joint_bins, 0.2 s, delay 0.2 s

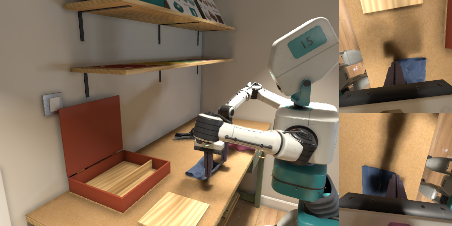R joints 109 24 -108 109 104 -75 -10, 392 -66 40, 0 0 -100, -100 -1 0, 2. L joints 108 34 -108 112 101 -77 -15, 406 124 34, 0 0 -100, 100 2 0, 2. Torso joints 256. Base. Camera 30 1109 596, 49 -83 -25, -86 -51 -1

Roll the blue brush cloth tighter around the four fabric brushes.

130 128 131 124 131 124 124 7 129 128 130 124 130 126 125 7 128 128 128 128
